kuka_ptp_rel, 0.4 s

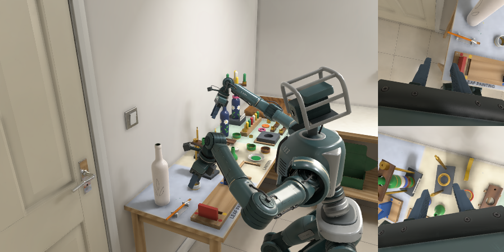R joints 87 57 -50 59 -95 99 -19, 569 -466 994, 37 27 -89, 37 -92 -13, 48. L joints 120 69 -91 117 -84 89 40, 439 281 1012, 42 -8 -90, -18 -98 0, 40. Torso joints 258. Base. Camera 68 1338 1708, 32 -87 -38, -94 -33 -4

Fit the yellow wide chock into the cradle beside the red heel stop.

R: PTP_REL {A1 -8.90, A2 0.63, A3 -2.65, A4 0.60, A5 -7.52, A6 -14.94, A7 10.35}
